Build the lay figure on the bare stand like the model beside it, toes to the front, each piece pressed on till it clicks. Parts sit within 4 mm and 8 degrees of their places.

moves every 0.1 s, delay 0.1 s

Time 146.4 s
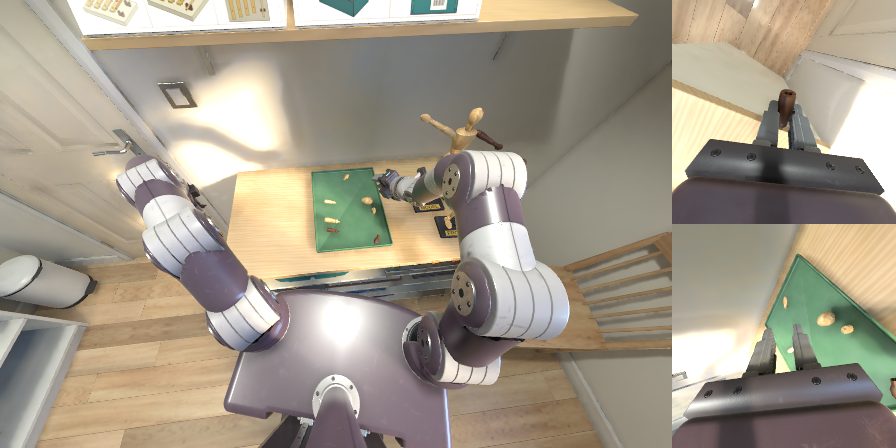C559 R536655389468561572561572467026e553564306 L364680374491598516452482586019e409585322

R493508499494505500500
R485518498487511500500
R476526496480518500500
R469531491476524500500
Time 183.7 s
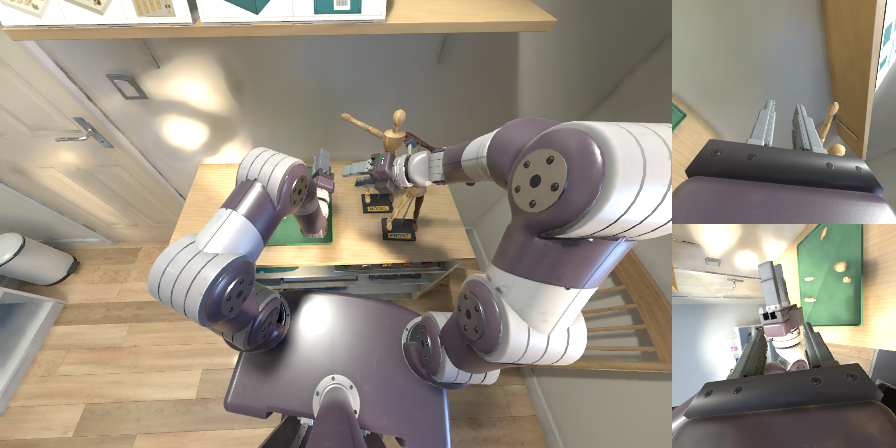C559 R508611353423553537559580509051e550535280 L488620385508479597553418478028e474566308

B506573521
B506574521
B506574521
B506573520
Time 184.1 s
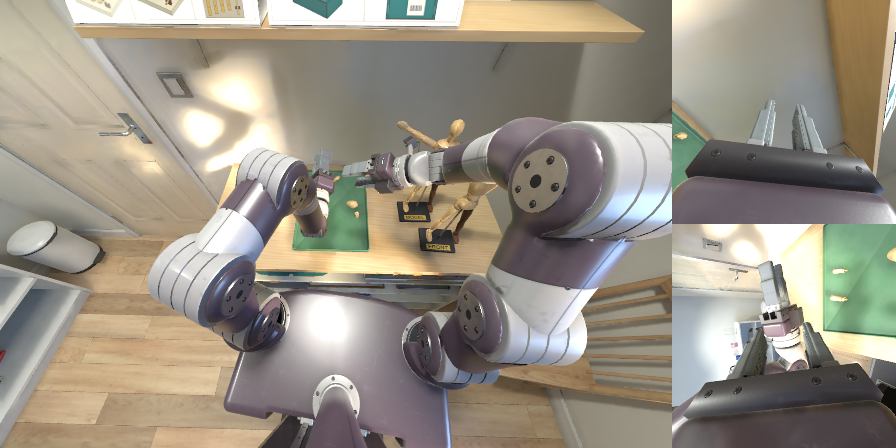C559 R508611352424553537559580509051e555535278 L488620384508479597553418478028e479566307

B506569519
B505567519
B505562517
B505558516
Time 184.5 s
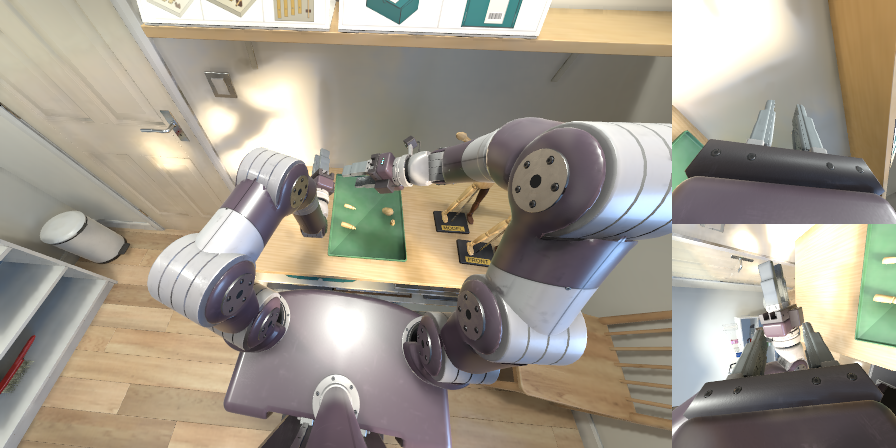C559 R508611352424553537560580509051e554535278 L488620384508479597552418478028e479566307

B505552514
B504546513
B503539511
B503531509
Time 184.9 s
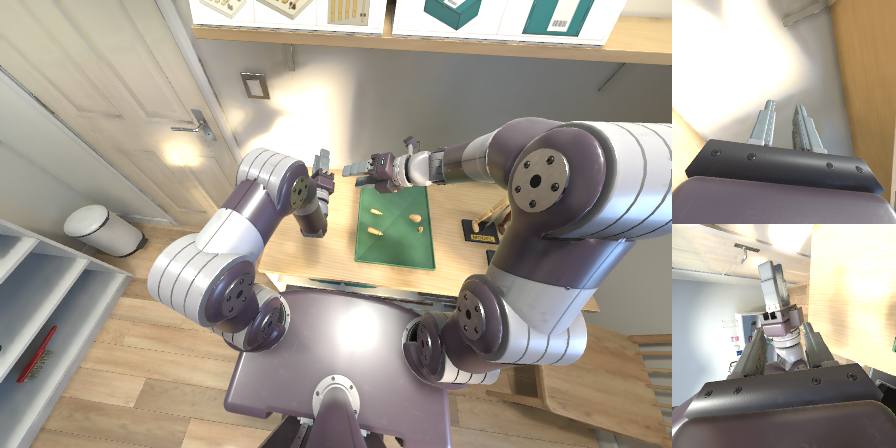C559 R508611352424553537560580509051e554535278 L488620384508479597552418478028e478566307

B502523507
B501514504
hold
hold
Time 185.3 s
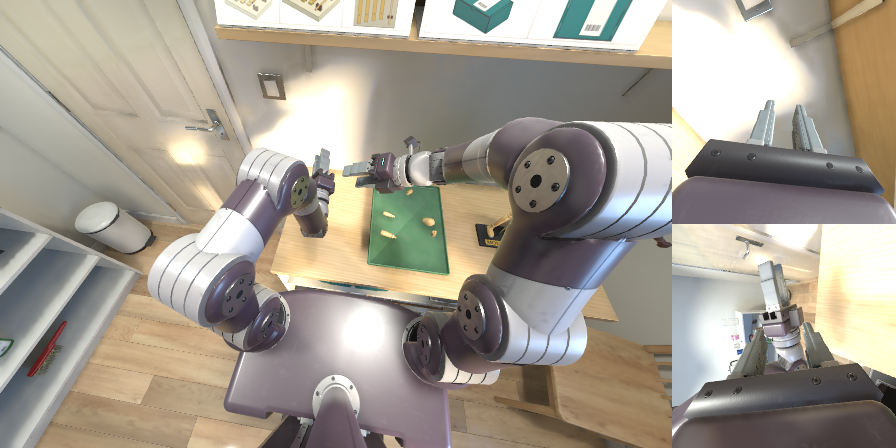C559 R508611352424553537560580509051e552535279 L488620384508479597552418478028e476566307

hold
R505508509499505499475 B500500500
R509517521499512497500
R515528532497519495500
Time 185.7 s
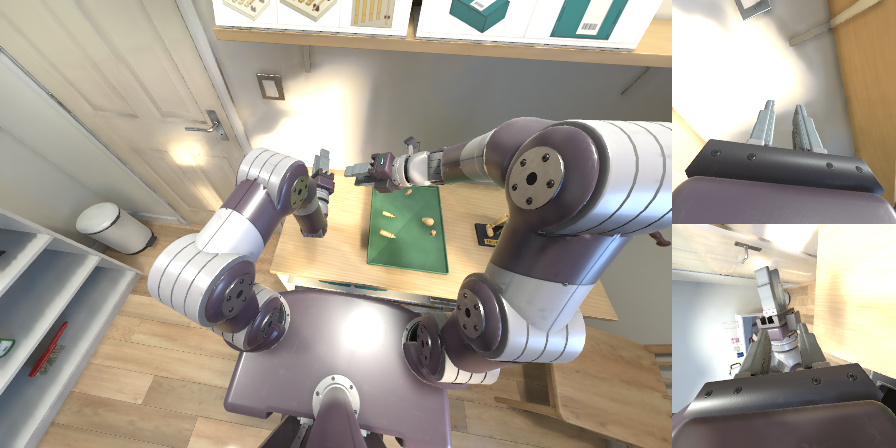C559 R509614355426554540561579506026e550535281 L488620385508479597553418478028e474566308

R523536539496525493500
R530543542493529492500
R535546540491532491500
R537551535488535491500
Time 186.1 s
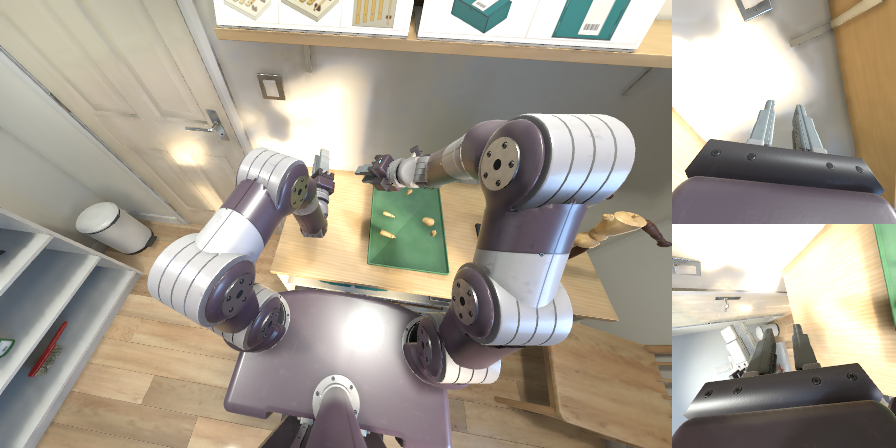C559 R519629372449564557565573477026e550540290 L488620385508479597553418478028e474566308

R537553528485537491500
R538554521482539492500
R537551515481539493500
R538546512481540494500
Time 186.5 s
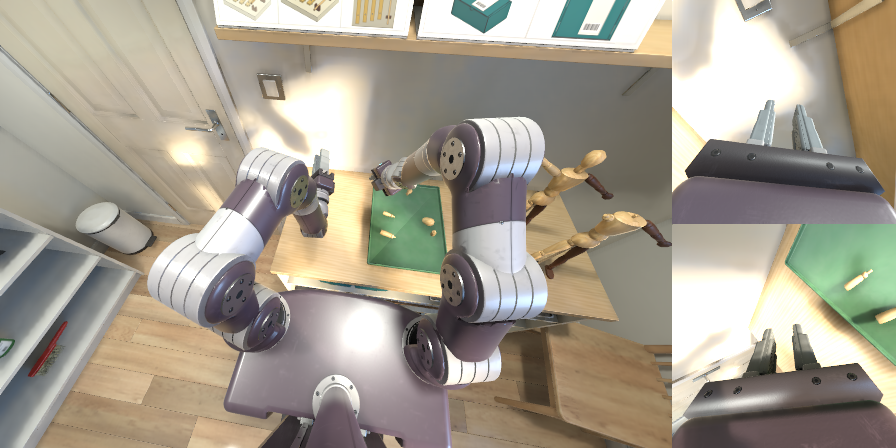C559 R535652383488581557548555432026e546550304 L488620384508479597553418478028e474566308

R538541509482540496500
R534539502481540499500
R529539495480539502500
R519535490480534505500
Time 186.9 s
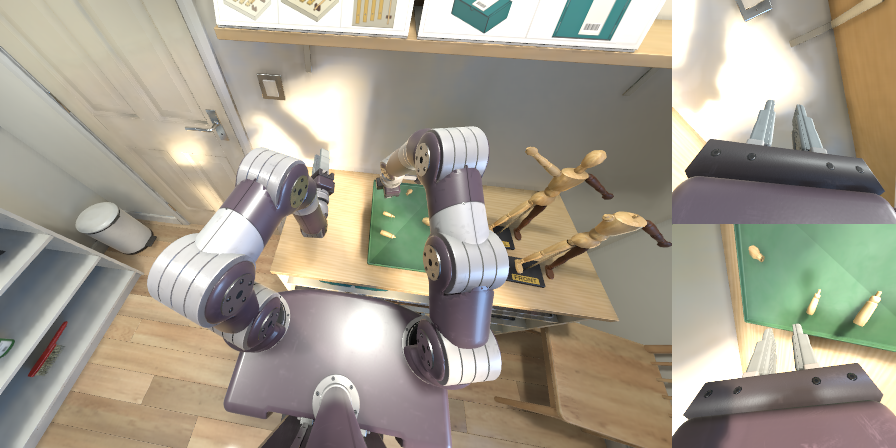C559 R549670385516594530502530405026e544563318 L488620384508479597553418478028e474566307

R512531488481528508500
R505526490485520509500
R502523492489515509500
R500520495494508506500
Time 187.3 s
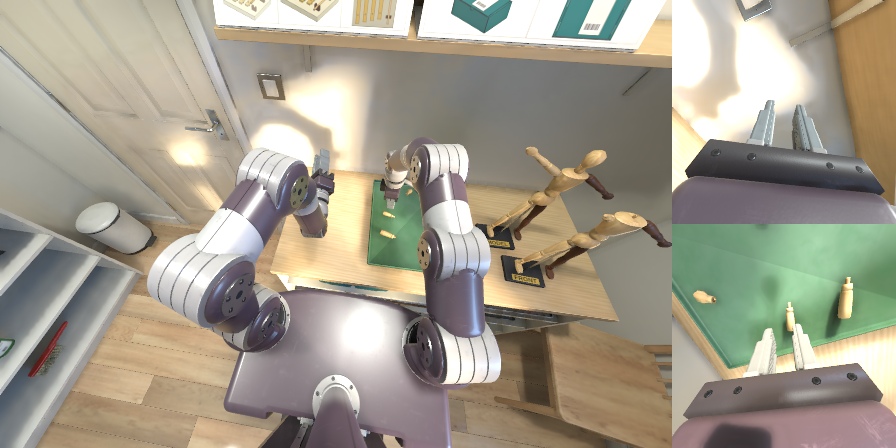C559 R553681381512599502468506406026e547579327 L488620384508479597553418478028e474566307

R500518497
R499511499500500500500
hold
hold
